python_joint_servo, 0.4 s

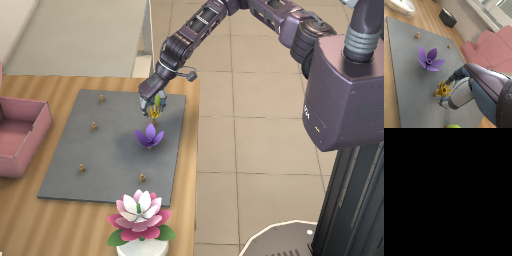R joints 99 80 -118 116 66 -39 28, 454 -298 64, 0 0 -100, 95 31 0, 20, tips 13 16 104, 13 61 105, 5 37 59, -8 34 53, -18 33 47. Torso joints 594. Base. Camera 592 783 1003, -17 -71 -68, -97 22 0
arm.servo_j([1.731, 1.396, -2.052, 2.018, 1.147, -0.672, 0.496])
arm.gripper.move(0.020)
arm.move_thumb(0.013, 0.016, 0.104)
arm.move_index(0.013, 0.061, 0.105)
arm.move_middle(0.005, 0.037, 0.059)
arm.move_ring(-0.008, 0.034, 0.053)
arm.move_little(-0.018, 0.033, 0.047)
torso.move(0.594)
base.move(0.000, 0.000, 0.000)

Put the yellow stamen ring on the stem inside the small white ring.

arm.servo_j([1.968, 1.318, -2.026, 2.093, 1.316, -0.880, 0.520])
arm.gripper.move(0.005)
arm.move_thumb(0.013, 0.019, 0.104)
arm.move_index(0.013, 0.057, 0.104)
arm.move_middle(0.005, 0.037, 0.058)
arm.move_ring(-0.008, 0.034, 0.052)
